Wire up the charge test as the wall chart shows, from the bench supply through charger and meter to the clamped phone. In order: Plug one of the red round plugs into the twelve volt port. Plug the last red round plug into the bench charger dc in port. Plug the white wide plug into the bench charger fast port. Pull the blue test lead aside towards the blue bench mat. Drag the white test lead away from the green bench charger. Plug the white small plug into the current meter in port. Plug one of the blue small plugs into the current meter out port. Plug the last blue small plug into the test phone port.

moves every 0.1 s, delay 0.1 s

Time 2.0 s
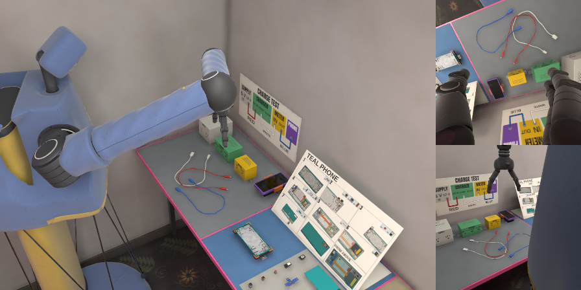C538 R508783632500600501483499599152t500408677i515590678m485590678e502670526

R499499501
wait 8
R499499502t500501500i500499500m500499500
R501499507t500509500i500491500m500491500e496493509
R503499512t500512500i500488500m500488500e491486515
R502498510t500511499i500489499m500489499e493489512
Rt500508499i500490499m500490499
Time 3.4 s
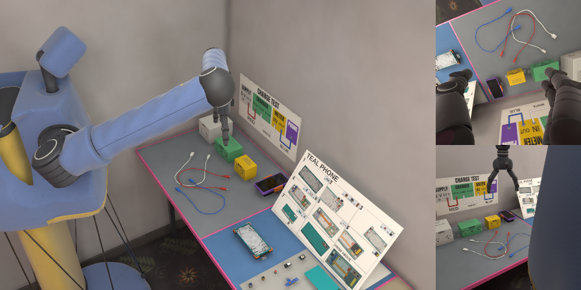C538 R509783634500600501483499599142t500417677i515581679m485581679e500667529

R499499500t500506500i500489500m500489500
Rt500506500i500488500m500488500
Rt500506500i500488500m500488500
Rt500507500i500488500m500488500
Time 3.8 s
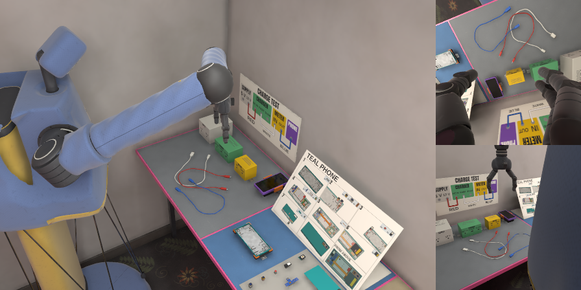C538 R509783635500600501483499599119t500426677i515568678m485568678e499665530

R497498502t500508500i500488500m500488500
R497498502t500509500i500488500m500488500
Rt500509500i500488497m500488497
R498499501t500509500i500488492m500488492
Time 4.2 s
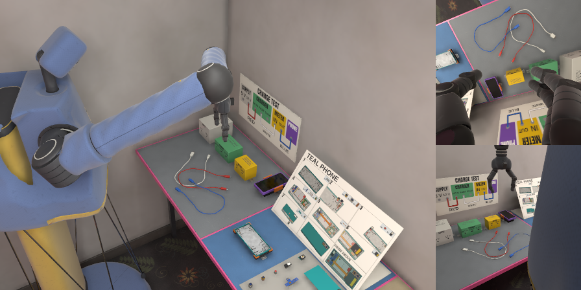C538 R509783635500600501483499599095t500435677i515553678m485553678e499665530

Rt500509500i500487486m500487486
Rt500510500i500488486m500488486
Rt500510497i500489490m500489490
R499499500t500512490i500490495m500490495
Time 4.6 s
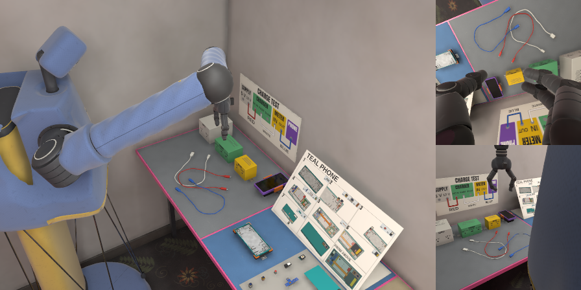C538 R509783635500600501483499599066t500447677i515536665m485536665e499665530

R501499497500501500500t500512485i500491498m500491498 B500500503
R502499493t500512486i500495500m500495500 B500500506
R503499490500502500500t500510491i500496500m500496500 B500500509
R504499487500503500500t500508496 B500500512
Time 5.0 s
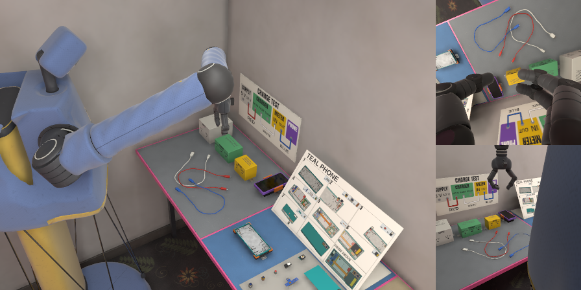C538 R509783635500600501483499599039t500463662i515525660m485525660e500665529

R506499485500503500500t500506499i500498500m500498500 B500500515
R507499482499503500500t500505500 B500500517
R507499479499504500500i500501500m500501500e502499482 B500500519
R508499478500504499500t500504499i500499499m500499499 B500500521
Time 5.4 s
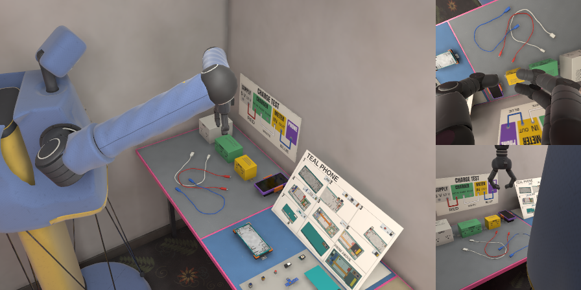C538 R509783635500600501483499599028t500472658i515523660m485523660e502666529

R509498476500504499500t500503500i500499500m500499500 B500500522
R509499475500505500500t500502499i500497499m500497499 B500500523
R509499475500505500500t500505498i500495499m500495499 B500500523
R509499475499504500500t500500501i500501501m500501501 B500500523
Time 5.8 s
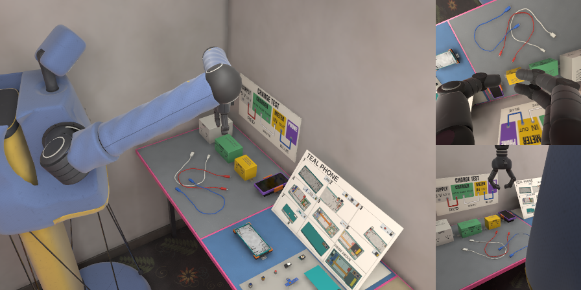C538 R509783635501600501483499599024t500475658i515522660m485522660e506666529

R508499476499504500500i500502501m500502501e501499479 B500500522
R508499478499504500500 B500500521
R507498480500504500500 B500500520
R507498482500503500500 B500500518
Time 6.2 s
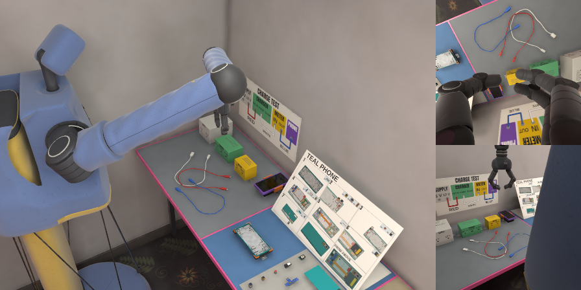C538 R509783635500600501483499599023t500476659i515522660m485522660e509666530

R506499483500503500500 B500500515
R504499487500503500500 B500500512
R503499490 B500500510
R501498494499501500500 B500500507
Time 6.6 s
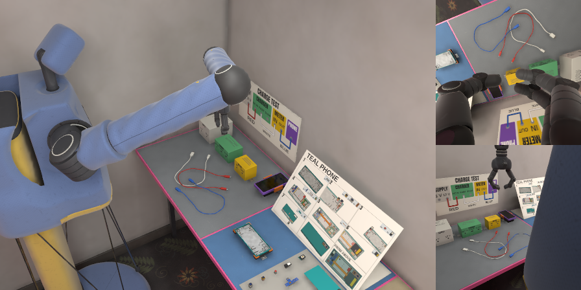C538 R509783635500600502483499599024t500476659i515522660m485522660e512667529

R499498497
hold
R499499500
hold
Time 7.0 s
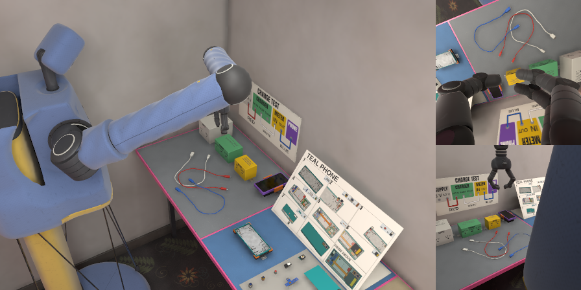C538 R509783635500600501483499599024t500476659i515522660m485522660e513667530

hold
hold
R500512504500502500500
R501525507501504500500
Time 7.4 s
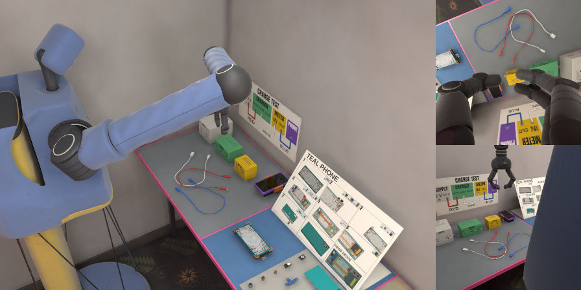C538 R509783635500600501483499599024t500476659i515522660m485522660e513667530

R503536510501506500500
R504539511501507500500e510527511
R502542511502507500500e509528513
R502541511502506499500
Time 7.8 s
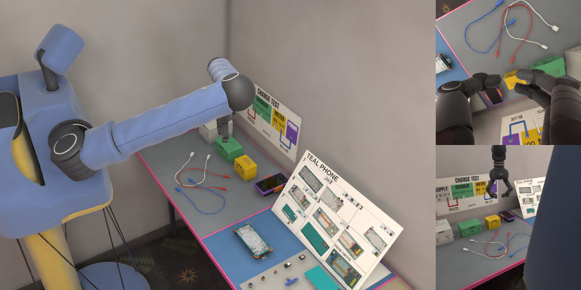C538 R511799639499600502492498600024t500476659i515522660m485522660e516676535

R502541511502506499500
R503541510502507499500
R502542509502506500500e508532508
R502542508502505500500e506530509
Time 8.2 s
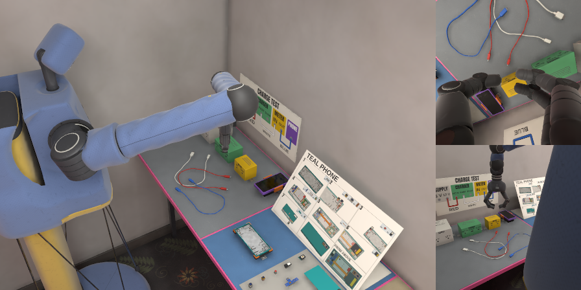C538 R513817644500600504502496600024t500476659i515522660m485522660e520689540

R501542505501503499500
R500542503501502499500
R498542502
R498542501e504531506
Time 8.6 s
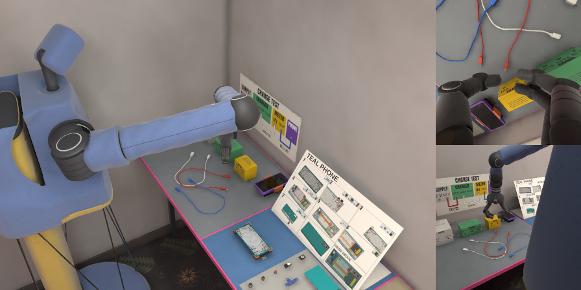C538 R513836646500600505506495600024t500476659i515522660m485522660e522702544

R499541500e502528509
R498539500e502526506
R498532500
R499524500
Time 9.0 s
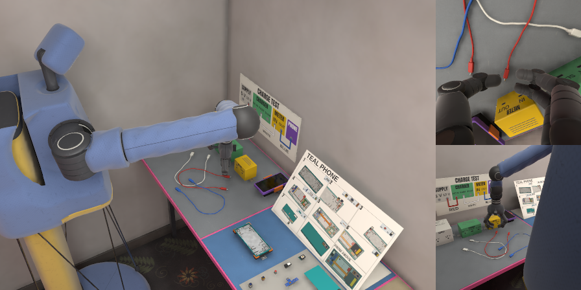C538 R513854646500600505506495600024t500476659i515522660m485522660e523713548

R499513500
hold
hold
hold
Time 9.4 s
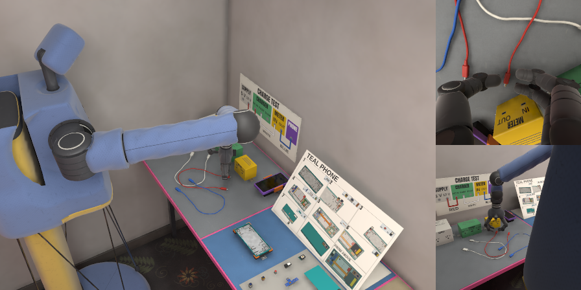C538 R513859646500600505506495600024t500476659i515522660m485522660e524719548

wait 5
R499499500t500501500
R499501500500501500500
R499503500500502500500
R499503500500503500500
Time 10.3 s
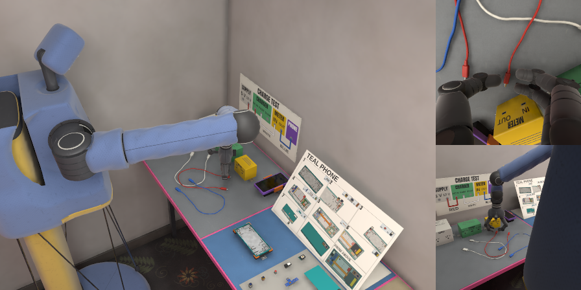C538 R513859646500600505507495600023t500476659i515522660m485522660e524719548

R498502500
R498502500500502499500
R499503501500502499500
R499503501
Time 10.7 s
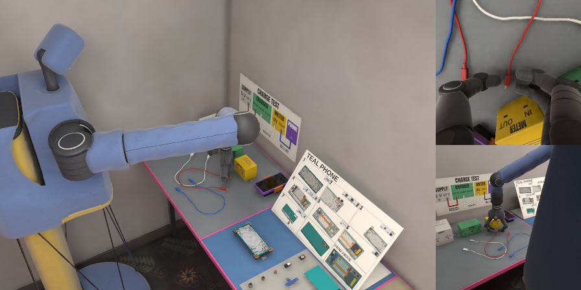C538 R513861646500600505510495599023t500477659i515522660m485522660e524721548

R499503501
R499503500
R499503500
R498502500
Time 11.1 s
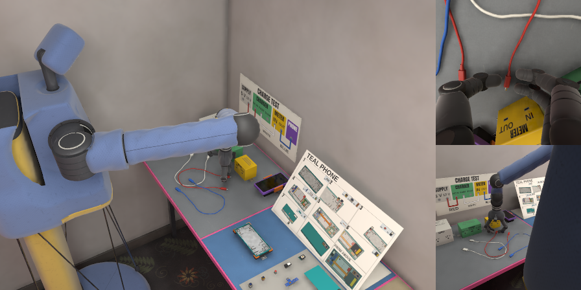C538 R513863646501600505511495599023t500477659i515522660m485522660e524722549

R498503500
R498503500
R499503501
R499503501e499502504
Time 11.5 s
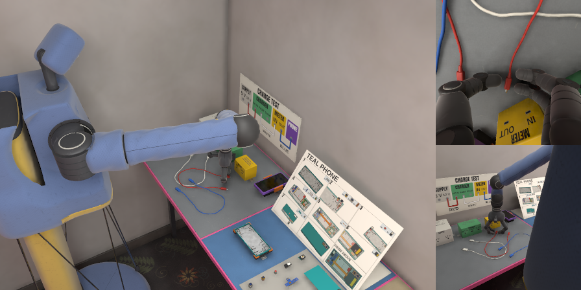C538 R513865646501600505511495599023t500477659i515522660m485522660e524723549

R499499500e500503500
hold
R499499500
hold
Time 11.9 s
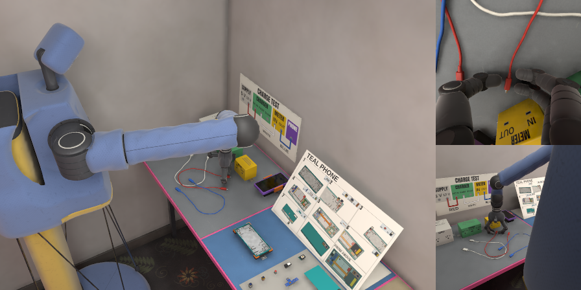C538 R513865646501600505511495599023t500477659i515522660m485522660e524724549

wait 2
Rt500501500i500498500m500498500
Rt500505500i500495500m500495500
hold
Rt500504500i500495500m500495500
Rt500503500i500495500m500495500
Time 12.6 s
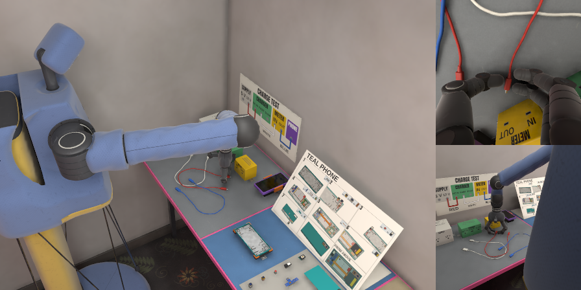C538 R513865646501600505511495599014t500481659i515518660m485518660e524724549

Rt500503500i500495500m500495500
Rt500503500i500495500m500495500
Rt500504500i500495500m500495500
Rt500500499i500499500m500499500
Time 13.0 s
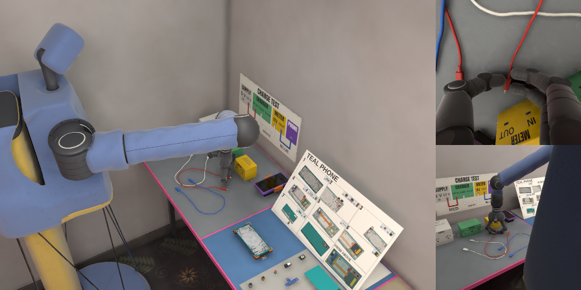C538 R513865646501600505511495599006t500484659i515513660m485513660e524724549

Rt500505496i500496497m500495497
Rt500512492i500490494m500490494
Rt500515491i500487493m500487493
hold
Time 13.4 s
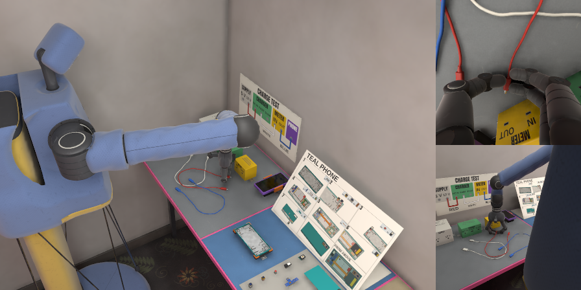C538 R513865646501600505511495599004t500485658i515511659m485512660e524724549

Ri500489494
hold
hold
R496487502
R492475505
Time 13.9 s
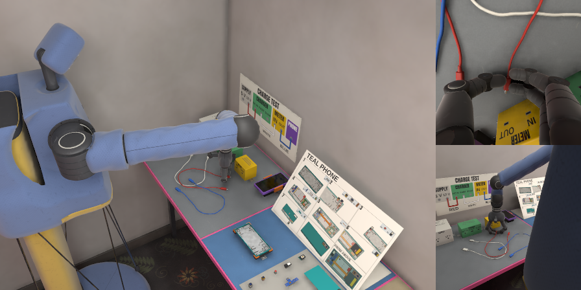C538 R513865646501600505511495599004t500485658i515510659m485512660e524724549

R480472513500499500500
R468477521499498500500e494488522
R461481526499497500500e492490529
R460485527499497500500e491495531
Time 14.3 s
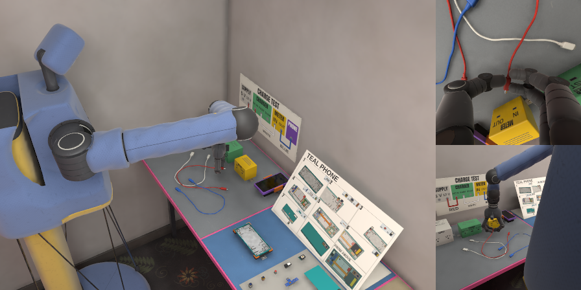C538 R503854652501600505509495599004t500485658i515510659m485512660e523718553

R459487527500497500500e490497532
R460489528500497501500e489498532
R461490530500497501500
R462492532500497500500
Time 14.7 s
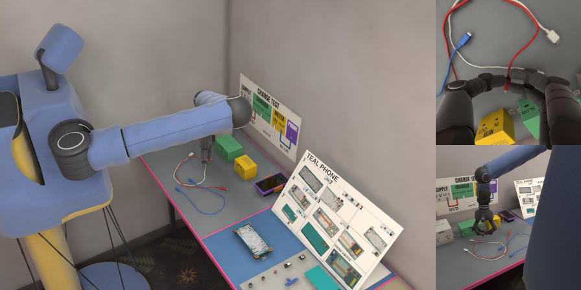C538 R487849664500600505505495600004t500485658i515510659m485512660e518715566

R462494534500497500500
R463496534500497500500e481503540
R463498535500497500500e479502541
R464499536500497500500
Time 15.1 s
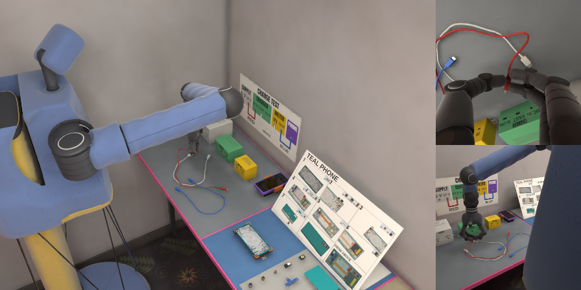C538 R471847678500600505500495600004t500485658i515510659m485512660e511716582

R465500536500496500500
R466501537501495500500
R468501538501494500500e474505537
R474501538500492500500e472501537
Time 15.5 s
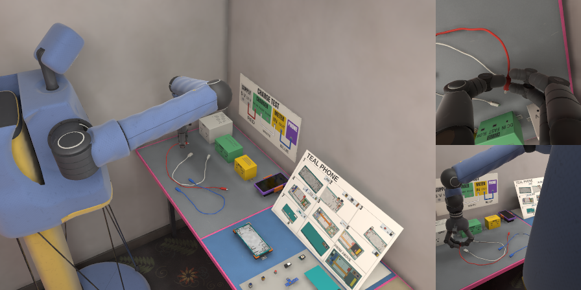C538 R456848694499600505494495600004t500485658i515510659m485512660e501718599

R497503531499483500500
R522506522499474501500
R540507515499470502500
R545508511499470501500e491493509
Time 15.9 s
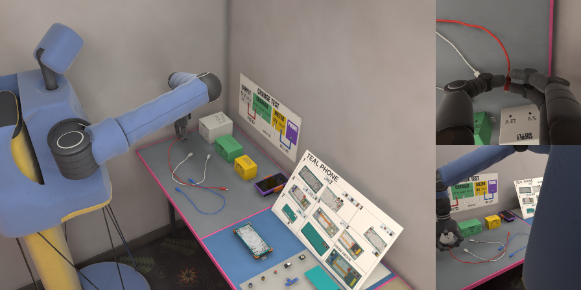C538 R458850706497600502466498594004t500485658i515510659m485512660e492718611

R539511511499477500500e491502510
R531513513500486500500e495522507
R524512512500494500500e498525505
R518507509501498499500
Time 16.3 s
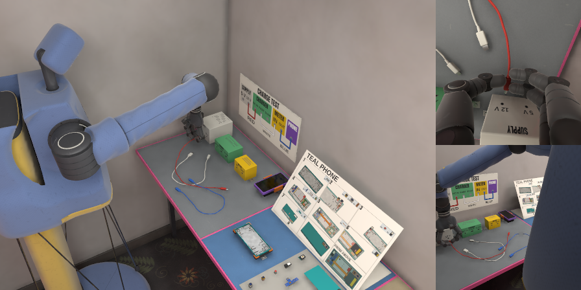C538 R474856712495600499440498580004t500485658i515510659m485512660e489720615

R510502505
hold
hold
R499498499
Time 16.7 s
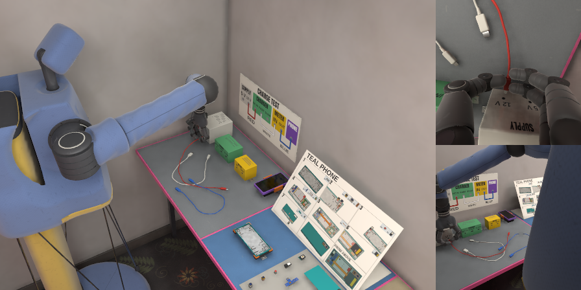C538 R478857714496600500439498579004t500485658i515510659m485512660e488723616

hold
hold
R499499499
R499499498
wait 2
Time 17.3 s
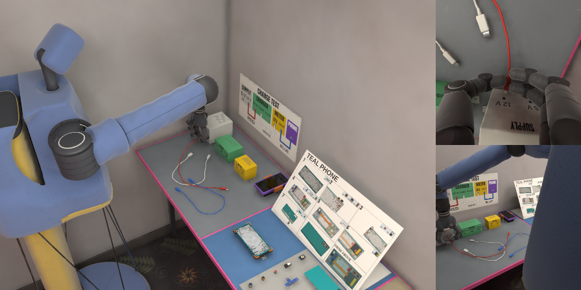C538 R478857713497600500439498579004t500485658i515510659m485512660e488723615

hold
R500499500
R502499501499499500500
R503499501
R503498502500499500500e500506502
